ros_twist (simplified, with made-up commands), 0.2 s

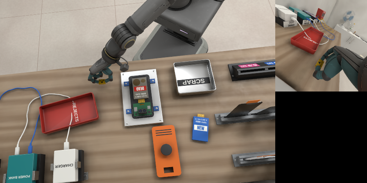R 601 -21 829, 25 19 -95, 63 -77 1, 12, tips 15 22 91, 14 55 92, 5 38 53. Camera 781 299 1588, -27 -23 -94, -54 84 -5

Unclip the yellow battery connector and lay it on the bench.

twist: {linear: {x: -0.001, y: -0.001, z: -0.051}, angular: {x: 0.00, y: 0.00, z: 0.00}}
gripper: {position: 0.000}
thumb: {thumb_x: 0.000, thumb_y: 0.000, thumb_z: 0.000}
index: {index_x: 0.000, index_y: 0.000, index_z: 0.000}
middle: {middle_x: 0.000, middle_y: 0.000, middle_z: 0.000}
